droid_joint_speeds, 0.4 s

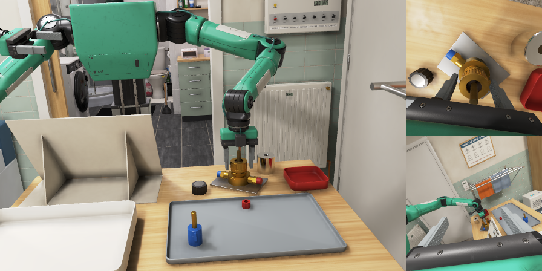R joints 41 39 -19 112 -66 60 -24, 559 -124 473, 13 99 -7, 96 -14 -23, 110. L joints 61 59 -80 91 -106 75 -149, 582 406 67, 1 0 -100, 3 100 0, 67. Torso joints 770. Base. Camera 1676 222 551, -94 6 -32, 8 100 -4

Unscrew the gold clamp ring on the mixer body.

[0.00, 0.00, 0.00, 0.00, 0.00, 0.00, 0.00, 0.00, 0.01, 0.00, -0.01, 0.00, 0.00, 0.01, -0.19, 0.39, 0.000, 0.000, 0.000, 0.000]
